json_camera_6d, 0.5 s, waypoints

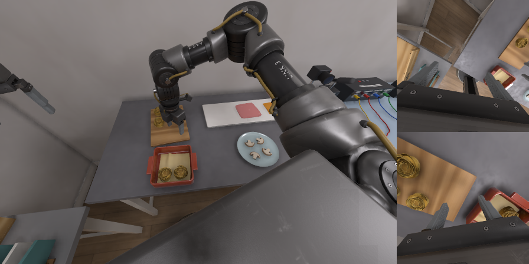R -108 -20 622, 0 63 78, 77 50 -40, 70. L -470 -43 352, 0 62 78, 90 -35 27, 110. Base. Head -26 52. Camera 572, 0 -62 -78
{"right": {"position": [-0.108, -0.020, 0.622], "rotation": [0.638, -0.600, 0.483, 0.770, 0.496, -0.400], "gripper": 0.070}, "left": {"position": [-0.470, -0.043, 0.352], "rotation": [-0.440, -0.704, 0.557, 0.898, -0.345, 0.274], "gripper": 0.110}, "base": [0.000, 0.000, 0.000], "head": [-0.456, 0.900]}

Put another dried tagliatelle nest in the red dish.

{"right": {"position": [-0.136, -0.130, 0.739], "rotation": [0.631, -0.608, 0.482, 0.776, 0.494, -0.392], "gripper": 0.070}, "left": {"position": [-0.470, -0.044, 0.353], "rotation": [-0.440, -0.704, 0.558, 0.898, -0.345, 0.274], "gripper": 0.110}, "base": [0.000, 0.000, 0.000], "head": [-0.455, 0.901]}
